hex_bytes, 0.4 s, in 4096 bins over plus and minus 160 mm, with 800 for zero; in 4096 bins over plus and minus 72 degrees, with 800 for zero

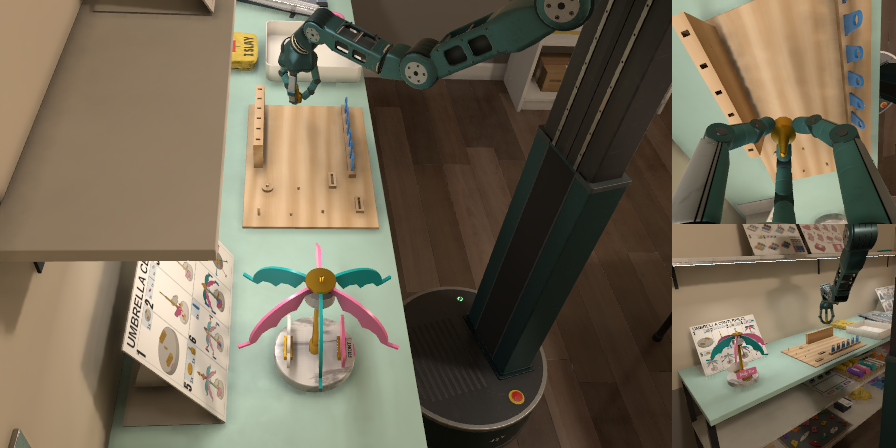R -29 1006 1418, 0 100 1, 72 0 -69, 22, tips 0 -20 152, 17 10 152, -16 9 152. Base. Camera 1183, 5 72 69, 100 -7 0

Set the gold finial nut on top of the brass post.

342A486F9807801727F35800800800801801801800800800800800800
